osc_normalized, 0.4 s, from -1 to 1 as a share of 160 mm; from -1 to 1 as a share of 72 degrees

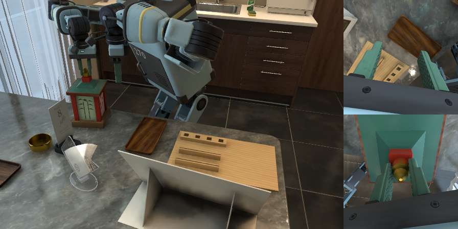R 385 -73 255, 0 0 -100, 88 -48 0, 25. L 381 237 356, 1 0 -100, -47 -88 0, 56. Base. Camera 808 1086 783, -53 -66 -53, -79 61 3

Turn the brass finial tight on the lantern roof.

[-0.002, 0.003, -0.001, -0.004, 0.001, -0.625, 0.69, 0.000, 0.000, 0.000, 0.000, 0.000, 0.000, -0.01, 0.000, 0.000, 0.000]
